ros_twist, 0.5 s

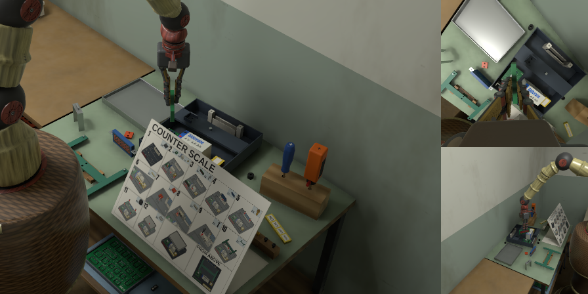R 586 -176 189, 1 0 -100, 42 -91 1, 11. Base. Camera -845 -790 1367, 72 22 -66, 36 -93 8

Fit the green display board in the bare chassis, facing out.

twist: {linear: {x: -0.147, y: 0.000, z: -0.079}, angular: {x: -0.01, y: 0.00, z: 1.31}}
gripper: {position: 0.007}
cmd_vel: {linear: {x: 0.000, y: 0.000}, angular: {z: 0.000}}
